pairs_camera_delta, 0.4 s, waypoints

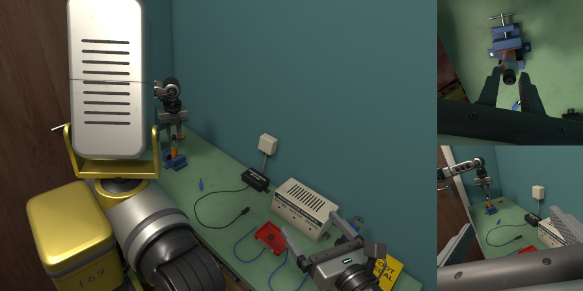R 196 171 581, -31 -51 80, 95 -22 23, 110. L -180 -39 1098, -5 81 59, 93 -17 32, 27. Base. Camera 766, 6 -81 -59

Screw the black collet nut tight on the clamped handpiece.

R: position x=+0 y=+0 z=+0 rotation rx=+0.0 ry=-0.1 rz=+0.0 | L: position x=+0 y=+0 z=+0 rotation rx=+1.0 ry=-14.3 rz=-10.2 grip=-27 | base forward=+0 left=+0 turn_left=+0.0
